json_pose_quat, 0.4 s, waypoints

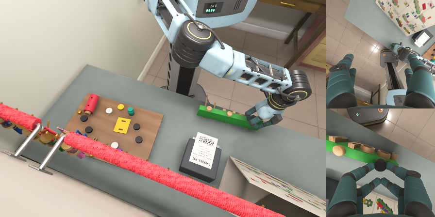R 489 62 862, 1 0 -100, 16 99 0, 22, tips 19 -19 131, 19 19 131, -19 6 127, -19 -7 127. L 539 207 1261, 0 0 -100, 0 -100 0, 112, tips 19 66 131, 19 -66 131, -19 -66 131, -19 66 131. Base. Camera 694 -369 1463, -49 14 -86, 23 97 3
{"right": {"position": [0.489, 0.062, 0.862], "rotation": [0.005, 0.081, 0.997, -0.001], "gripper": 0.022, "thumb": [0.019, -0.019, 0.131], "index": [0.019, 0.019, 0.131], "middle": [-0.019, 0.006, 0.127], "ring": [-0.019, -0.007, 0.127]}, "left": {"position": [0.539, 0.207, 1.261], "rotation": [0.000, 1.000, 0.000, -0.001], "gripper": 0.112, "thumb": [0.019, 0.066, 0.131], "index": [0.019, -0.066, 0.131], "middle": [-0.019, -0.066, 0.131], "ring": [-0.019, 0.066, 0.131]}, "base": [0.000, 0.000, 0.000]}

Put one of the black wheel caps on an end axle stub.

{"right": {"position": [0.489, 0.062, 0.849], "gripper": 0.006, "thumb": [0.019, -0.009, 0.128], "index": [0.019, 0.002, 0.124], "middle": [-0.019, 0.005, 0.126], "ring": [-0.019, -0.004, 0.126]}, "left": {"position": [0.539, 0.207, 1.262], "rotation": [0.000, 1.000, 0.000, 0.000]}}
